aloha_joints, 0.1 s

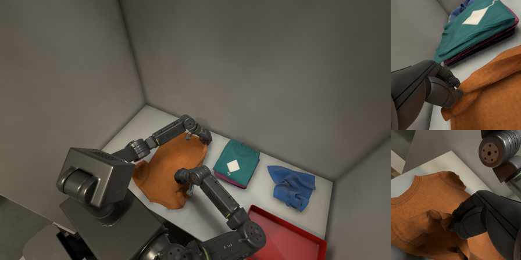R joints 57 29 -80 113 76 -58 -23, 356 53 92, -1 5 -100, -17 98 5, 1, tips 13 35 103, 17 48 106, 4 48 105, -11 42 102, -23 44 92. L joints 47 17 -30 60 58 -67 -42, 643 130 53, 2 -3 -100, -59 81 -4, 0, tips 15 -38 102, 18 -49 105, 3 -48 104, -10 -44 102, -23 -46 92. Torso joints 741. Base. Camera 79 -299 1069, 46 42 -78, 66 -75 -1
[0.814, 0.293, -0.526, 1.047, 1.004, -1.162, -0.724, 0.00, 0.015, -0.038, 0.102, 0.018, -0.049, 0.105, 0.003, -0.048, 0.104, -0.010, -0.044, 0.102, -0.023, -0.046, 0.092, 1.003, 0.500, -1.396, 1.974, 1.328, -1.006, -0.404, 0.01, 0.013, 0.035, 0.103, 0.017, 0.048, 0.106, 0.004, 0.048, 0.105, -0.011, 0.042, 0.102, -0.023, 0.044, 0.092, 0.741, 0.000, 0.000, 0.000]

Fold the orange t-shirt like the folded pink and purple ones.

[0.803, 0.315, -0.516, 1.053, 1.031, -1.175, -0.761, 0.00, 0.015, -0.051, 0.095, 0.017, -0.038, 0.101, 0.004, -0.044, 0.102, -0.010, -0.044, 0.102, -0.023, -0.046, 0.092, 0.975, 0.437, -1.418, 1.975, 1.187, -0.991, -0.240, 0.00, 0.015, 0.052, 0.095, 0.017, 0.034, 0.101, 0.004, 0.042, 0.102, -0.011, 0.042, 0.102, -0.023, 0.043, 0.092, 0.741, 0.000, 0.000, 0.000]
